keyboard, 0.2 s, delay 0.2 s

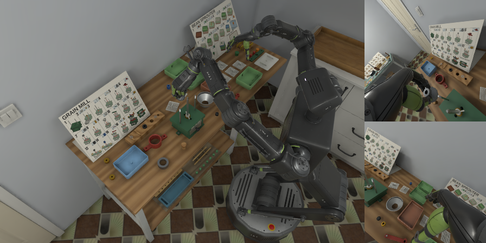R 283 971 1138, -13 97 -21, -84 0 55, 96, tips 15 -12 123, 21 106 124, 4 106 125, -13 107 122, -28 104 102. L -20 977 868, 0 100 0, 85 0 53, 14, tips 15 -31 124, 24 -60 125, 6 -60 125, -10 -43 56, -22 -42 51. Base. Camera 1287, -1 81 59, 100 1 0

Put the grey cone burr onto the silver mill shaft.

R> a1 L> a1 f1 x13 B -2 -47 3.3
